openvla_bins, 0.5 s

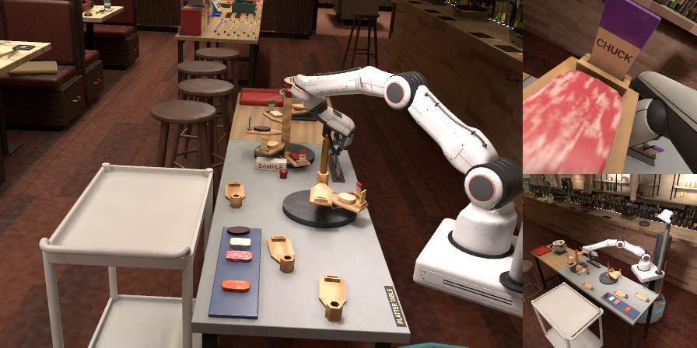R 274 -86 2114, -3 82 58, 100 6 -2, 0, tips 21 56 176, 23 75 178, 9 61 94, -14 58 84, -30 58 76. Base. Camera 789, 5 -92 -39

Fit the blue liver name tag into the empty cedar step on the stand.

136 103 62 121 87 121 1 128 128 128 128 128 128 128 130 124 128 130 125 127 130 125 128 128 128
